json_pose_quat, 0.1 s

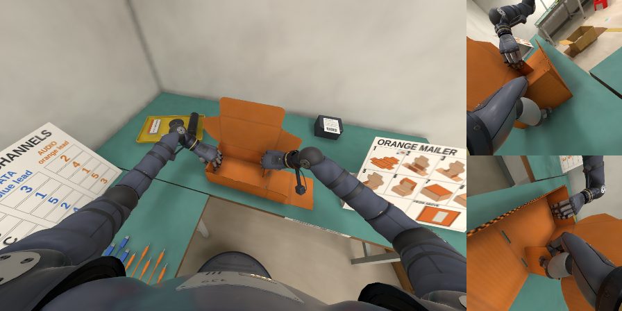R 518 -124 63, 47 -9 -88, 8 99 -6, 0, tips 19 50 118, 18 61 125, 4 55 123, -12 55 122, -28 57 109. L 523 131 23, 0 -21 -98, 25 95 -20, 3, tips 16 -36 123, 24 -54 125, 4 -54 126, -13 -55 123, -28 -72 109. Base. Head 5 52. Camera 116 6 632, 62 5 -78, 8 -100 0
{"right": {"position": [0.518, -0.124, 0.063], "rotation": [0.243, 0.032, 0.969, -0.039], "gripper": 0.000, "thumb": [0.019, 0.050, 0.118], "index": [0.018, 0.061, 0.125], "middle": [0.004, 0.055, 0.123], "ring": [-0.012, 0.055, 0.122], "little": [-0.028, 0.057, 0.109]}, "left": {"position": [0.523, 0.131, 0.023], "rotation": [0.012, 0.126, 0.987, -0.103], "gripper": 0.003, "thumb": [0.016, -0.036, 0.123], "index": [0.024, -0.054, 0.125], "middle": [0.004, -0.054, 0.126], "ring": [-0.013, -0.055, 0.123], "little": [-0.028, -0.072, 0.109]}, "base": [0.000, 0.000, 0.000], "head": [0.080, 0.902]}

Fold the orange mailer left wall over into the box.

{"right": {"position": [0.518, -0.124, 0.048], "rotation": [0.231, 0.029, 0.972, -0.045], "thumb": [0.018, 0.063, 0.112], "index": [0.020, 0.045, 0.119], "middle": [0.004, 0.051, 0.122]}, "left": {"position": [0.523, 0.134, -0.004], "rotation": [-0.009, 0.116, 0.991, -0.061], "gripper": 0.000, "thumb": [0.019, -0.065, 0.109], "index": [0.020, -0.037, 0.117], "middle": [0.005, -0.045, 0.120], "ring": [-0.012, -0.049, 0.120], "little": [-0.027, -0.071, 0.109]}, "base": [0.000, 0.000, -0.001]}
